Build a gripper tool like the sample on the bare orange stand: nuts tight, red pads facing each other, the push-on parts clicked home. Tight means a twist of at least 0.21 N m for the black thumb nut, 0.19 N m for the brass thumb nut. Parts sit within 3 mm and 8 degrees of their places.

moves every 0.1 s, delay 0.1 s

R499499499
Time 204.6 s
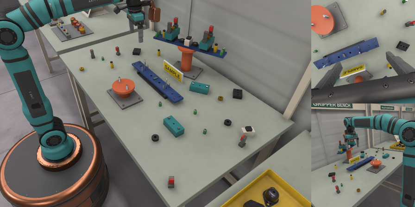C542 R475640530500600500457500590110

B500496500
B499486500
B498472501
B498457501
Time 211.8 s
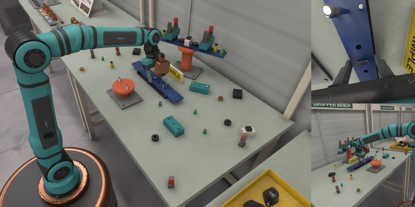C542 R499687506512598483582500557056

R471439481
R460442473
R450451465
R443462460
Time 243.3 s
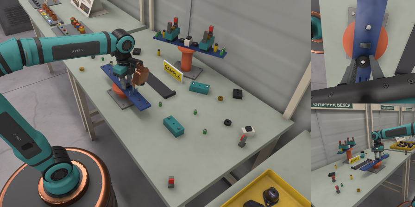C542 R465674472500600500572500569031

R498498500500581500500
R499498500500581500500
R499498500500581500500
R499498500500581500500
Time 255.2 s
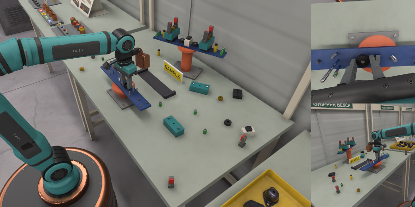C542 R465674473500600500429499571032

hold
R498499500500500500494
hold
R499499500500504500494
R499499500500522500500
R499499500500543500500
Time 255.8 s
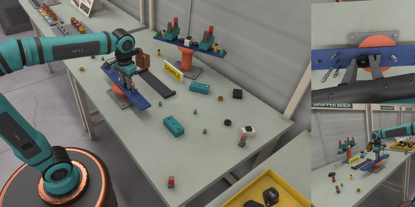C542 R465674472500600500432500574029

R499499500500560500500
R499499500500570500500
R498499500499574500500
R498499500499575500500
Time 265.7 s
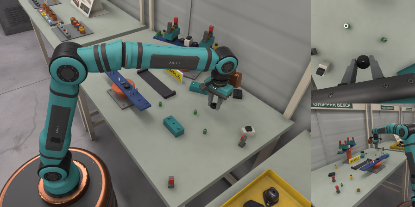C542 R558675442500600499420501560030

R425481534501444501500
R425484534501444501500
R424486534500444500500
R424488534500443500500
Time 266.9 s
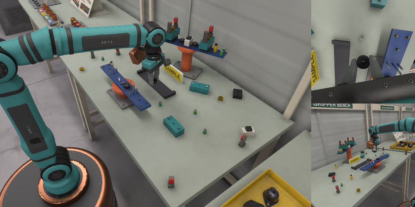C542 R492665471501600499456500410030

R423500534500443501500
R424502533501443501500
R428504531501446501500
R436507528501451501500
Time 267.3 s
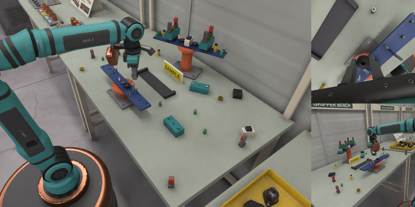C542 R472665480501600499506499400030

R452510521500464501500
R468511514500476501500
R483510507
hold
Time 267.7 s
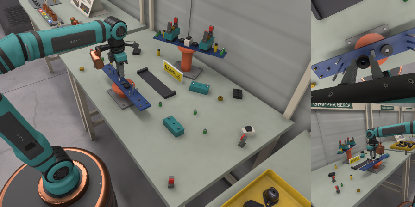C542 R455668488501600500549500413030

hold
hold
hold
hold
hold
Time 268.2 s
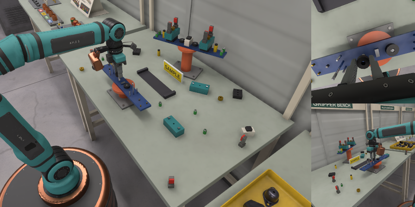C542 R454669488500600500551500414030

R500500499
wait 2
R500501500
R500502500
R500505500
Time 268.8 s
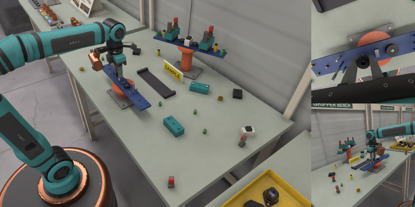C542 R454670488500600500551500414030

R500507499
R500508499
R499508499
R499507499
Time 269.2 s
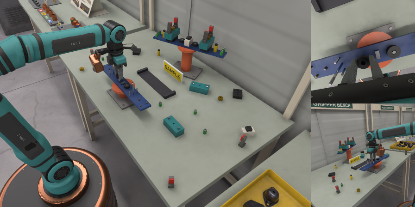C542 R454672488500600500551500414030

R498505499
hold
hold
hold
R498501499500523500500
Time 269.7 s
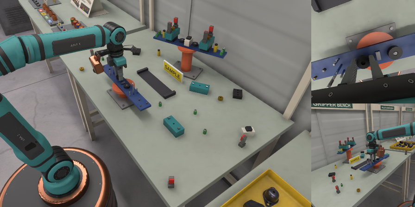C542 R454673488500600500551500414030

R498501499500546500500
R498501499500567500500
R498501499500577500500
R498501499500580500500
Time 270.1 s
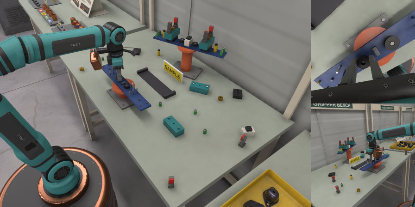C542 R454673488501600500511500401030

R498501499500581500500
R498501499501581500500
R498501500501582500500
R498501500501582500500
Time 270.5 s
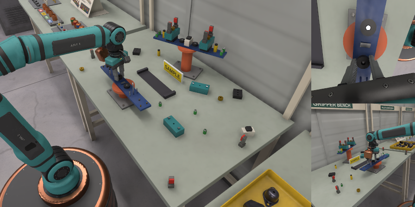C542 R454674488500600500427500432030

R498501500501582500500
R499501500501582500500
R499501500500582500500
R499500500500582500500
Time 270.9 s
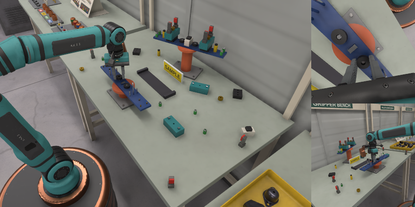C542 R454674488500600500400500509030

R499500500500582500500
R499500500500582500500
R499500500500582499500
R500500500500582499500
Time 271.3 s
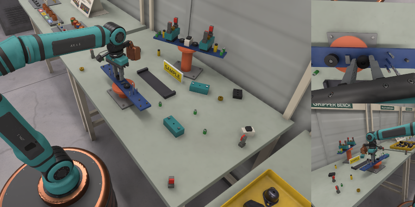C542 R454674488499600500440500580030

R500500500500582499500
R500500500500582500500
R500500500500582500500
R500500499500582500500
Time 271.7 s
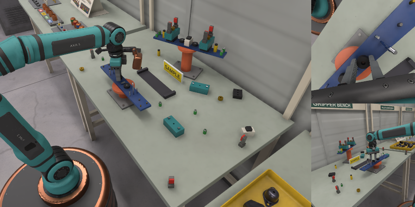C542 R454674488500600500520500598030

R500500499499581500500
R500500499499581500500
R500500499499581500500
R500500499500582500500
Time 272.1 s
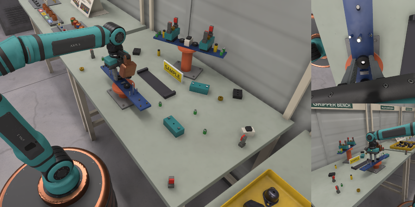C542 R454674488500600500580500560030

R500500499500582500500
R499500498500582500500
R499500498500578500500
R499500498500558500500
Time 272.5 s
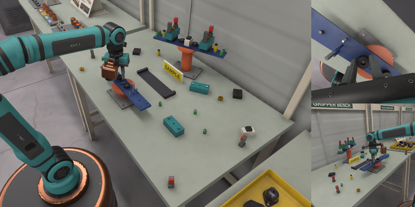C542 R454674488500600500598500480030

R499500499500535501500
R499500499500516501500
hold
hold
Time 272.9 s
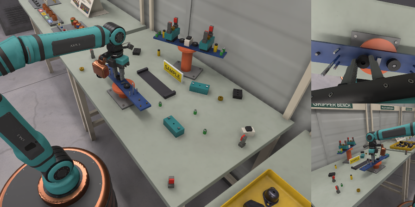C542 R454674488500600500583500444029

hold
hold
R499500499500500500510
R499500499500500500509
hold
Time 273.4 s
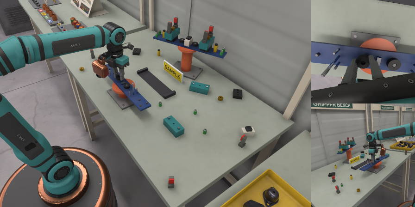C542 R454674488501600500582500443039

hold
R499498499500496501500
R499498500500477500500
R499499500500454500500
R499499500500435500500
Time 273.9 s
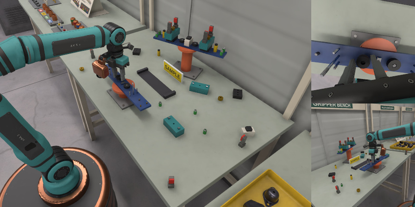C542 R454674488500600500584500446038

R499499499500424500500
R499499499500421500500
R499499499500419500500
R499499499500419500500
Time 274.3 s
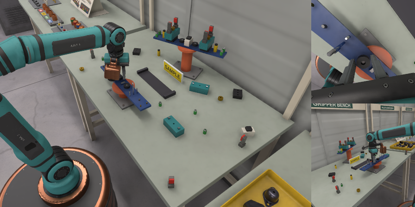C542 R454674488500600500597500523038

R499499499500419500500
R499499500500419500500
R499499500500419500500
R500499500501419500500
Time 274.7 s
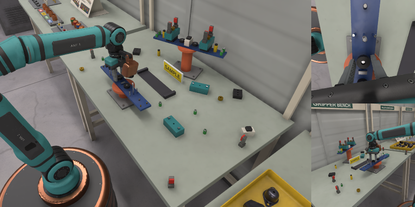C542 R454674488500600500557501582038

R500499499501420500500
R500499499501420500500
R499499499501420500500
R499499499500419500500
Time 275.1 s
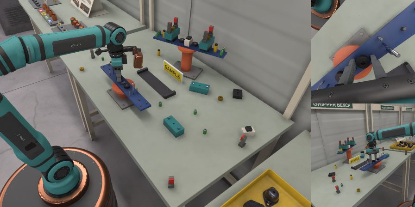C542 R454674488499600500477500597038

R499499499500419500500
R499499499500419500500
R499499499501419500500
R499499499501419500500
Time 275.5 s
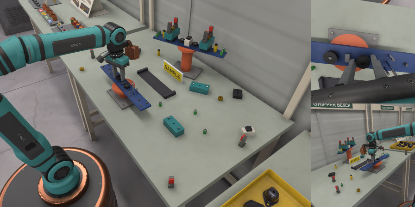C542 R454674488500600499408500539038

R499499499501419500500
R500499500500419500500
R500499500500419500500
R500499500500419500500
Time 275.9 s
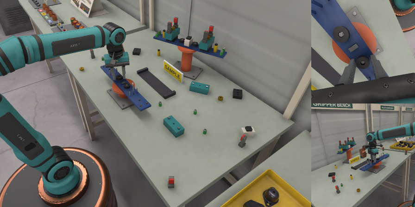C542 R454674488500600500405500468038

R499499499500420500500
R499499499500420500500
R499499499500420500500
R499499500500419500500
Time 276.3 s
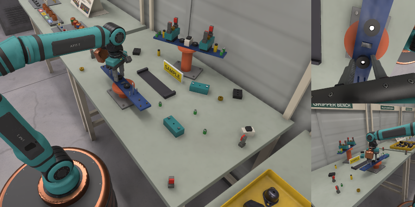C542 R454674488500600500460500408038

R499499500499423500500
R499499500499442500500
R500499500499465500500
hold
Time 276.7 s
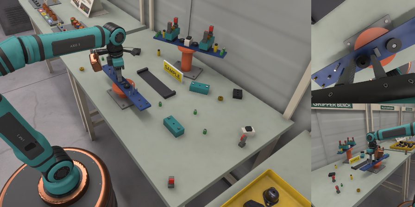C542 R454674488500600500542500409038

R499499499500495500462
R499499499
hold
hold
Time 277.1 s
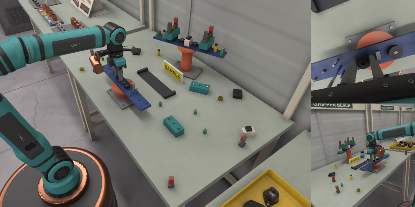C542 R454674488500600500549500413031

R499499499500504500500
R499499499500523500500
R499499499500546500500
R499499499500565500500
R499499499500575500500
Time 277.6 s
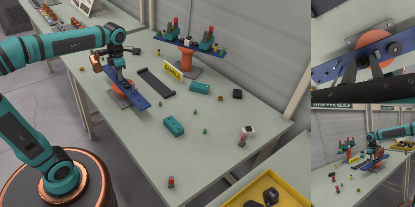C542 R454674488500600500526500404031

R499499499500579500500
R499499499500580500500
R499499499500581500500
R499499499500581500500
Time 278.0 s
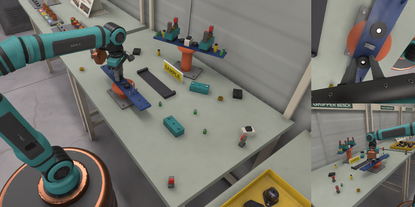C542 R454674488500600500449500414031

R499499500500581500500
R499499500500581500500
R499498500500581500500
R499498500500581500500
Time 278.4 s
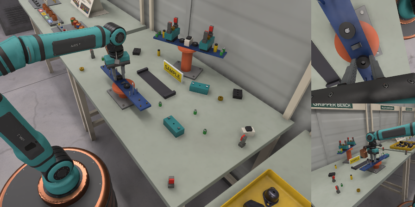C542 R454674488500600500405500470031

R499498500500581500500
R499498500500581500500
R499498500500581500500
R499498500500581500500
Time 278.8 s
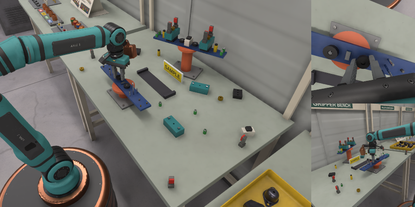C542 R454674488500600500414500551031

R499498500500581500500
R499498499500580500500
R499498499500580500500
R499498499500581500500
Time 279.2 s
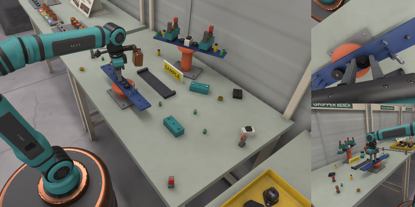C542 R454674488500600500480500598031

R499498499500581500500
R499498499500581500500
R499498499500581500500
R499498499500581500500
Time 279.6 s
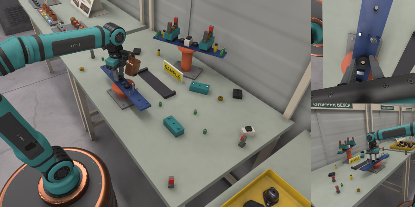C542 R454674488500600500559500581031

R499498499500581500500
R499498499500581500500
R499498499500581500500
R499498499500577500500
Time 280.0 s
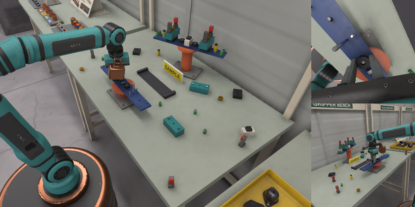C542 R454674488500600500600500501031

R499498499500558500500
hold
hold
hold
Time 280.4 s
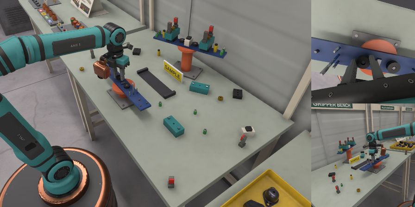C542 R454674488500600500584500445031

hold
hold
R499497499500500500510
R499497499500500500507
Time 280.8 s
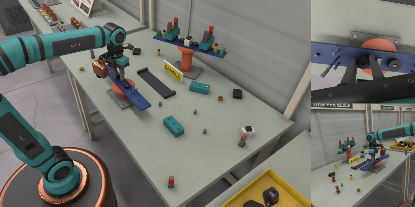C542 R454674488500600500582500443031

hold
hold
R499500500500496500500
R499500499500477500500
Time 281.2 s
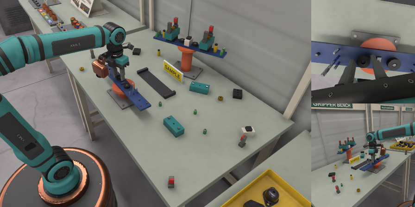C542 R454674488500600500582500443038

R499500499500454500500
R499499499500435500500
R499499500500424500500
R499499500500421500500
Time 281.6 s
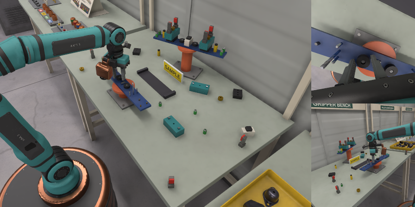C542 R454674488500600500596500473038

R499499500500419500500
R500499499500419500500
R500499499500419500500
R499499499500419500500
